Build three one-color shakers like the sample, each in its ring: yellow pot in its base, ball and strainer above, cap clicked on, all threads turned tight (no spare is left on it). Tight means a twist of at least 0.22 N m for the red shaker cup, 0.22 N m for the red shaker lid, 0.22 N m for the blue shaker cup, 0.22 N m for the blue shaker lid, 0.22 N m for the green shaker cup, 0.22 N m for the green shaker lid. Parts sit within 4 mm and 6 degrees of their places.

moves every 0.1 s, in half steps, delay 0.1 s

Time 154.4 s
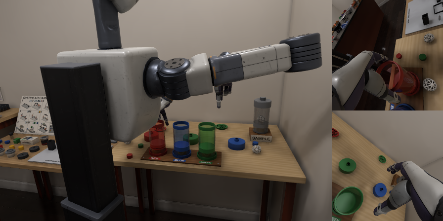C518 R560577511501600504523496597096t515488623i524606624m507607625r490541566l478540560e593517413 L484605517500600500594500533096t515510624i524397625m506397625r490459560l478460554e438535550

L500500500499412498500r500502503e448512515
L501502502499388498500r500502503l501500504
L500500504500380500500r500501503e411508518
L501500504500380500500l500500501
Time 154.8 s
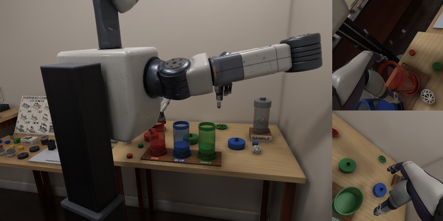C518 R560578512500600504523496597096t515488623i524606624m507607625r490541566l478540560e593517412 L484606517500600500559500581096t515510624i524397625m506397625r490461564l479461559e429537552

L501500502500382500500r500499501e393498510
L501500502499380498500r500499501
L499500503499382498500r500499501
L499500503499384498500e399478492
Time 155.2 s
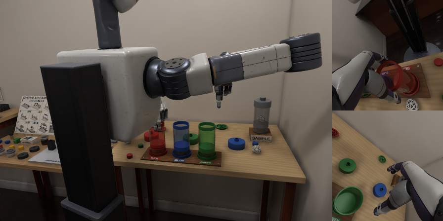C518 R560578511500600504523496597096t515488623i524606624m507607625r490541566l478540560e593517413 L484605518500600500480500598096t515510624i524397625m506397625r490460565l478461559e408537554

L499500503502386499500
L498498501502402499500e443446491
L499500498499420498500
L499500498499432498500e472482493
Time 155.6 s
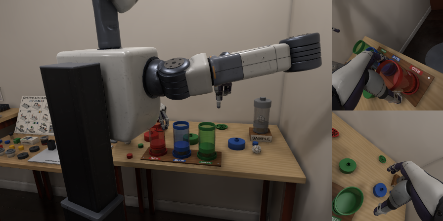C518 R560578511501600504523496597096t515488623i524606624m507607625r490541566l478540560e593517413 L484606518499600501419499559096t515510624i524397625m506397626r490460566l478461559e392531552

L499500498499432498500e468528493
Re500498500 L497500499500428500500e462568489
L498500501500424500500e465596485
L499500503500416500500e483606483
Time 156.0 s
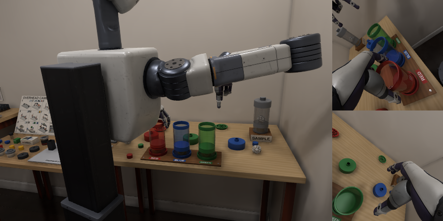C518 R560577512500600504523496597096t515488623i524606624m507607625r490541566l478540560e593517412 L483606518499600500401499515096t515510624i524397625m506397626r490460566l478461559e386534551

L501500502500404500500
L501498502501406497500
L503498501501438497500
L503500501502476499500
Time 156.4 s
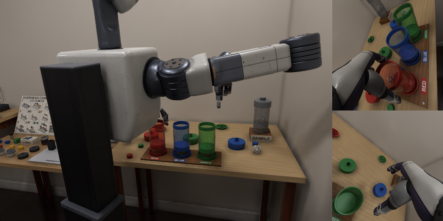C518 R560578511501600504523496597096t515488623i524606624m507607625r490541566l478540560e593517413 L483605518501600499410500455096t515510624i524397625m506397626r490460566l478461559e387552548

hold
hold
hold
hold
